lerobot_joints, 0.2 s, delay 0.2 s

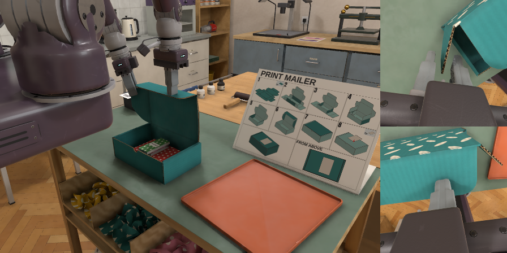R joints -27 41 20 82 -1 37 26, 468 13 253, 1 0 -100, 1 -100 0, 0. L joints 12 37 31 88 40 19 -97, 487 228 205, 17 -18 -97, -75 -66 -1, 26. Torso joints 881. Base. Camera -140 -610 524, 67 61 -41, 67 -74 -2
{"right_j1.pos": -26.5, "right_j2.pos": 40.6, "right_j3.pos": 20.4, "right_j4.pos": 81.7, "right_j5.pos": -0.7, "right_j6.pos": 36.7, "right_j7.pos": 26.2, "right_grip.pos": 0, "left_j1.pos": 11.5, "left_j2.pos": 37.1, "left_j3.pos": 31.4, "left_j4.pos": 88.4, "left_j5.pos": 39.6, "left_j6.pos": 19.4, "left_j7.pos": -97.5, "left_grip.pos": 28, "t1.pos": 881.5, "forward.pos": 0.0, "left.pos": 0.0, "turn_left.pos": 0.0}

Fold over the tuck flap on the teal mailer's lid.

{"right_j1.pos": -19.8, "right_j2.pos": 36.2, "right_j3.pos": 23.6, "right_j4.pos": 86.5, "right_j5.pos": 6.9, "right_j6.pos": 28.1, "right_j7.pos": 14.2, "right_grip.pos": 0, "left_j1.pos": 12.4, "left_j2.pos": 32.8, "left_j3.pos": 31.5, "left_j4.pos": 91.3, "left_j5.pos": 41.9, "left_j6.pos": 20.5, "left_j7.pos": -95.5, "left_grip.pos": 28, "t1.pos": 881.4, "forward.pos": 0.0, "left.pos": -0.1, "turn_left.pos": 0.0}
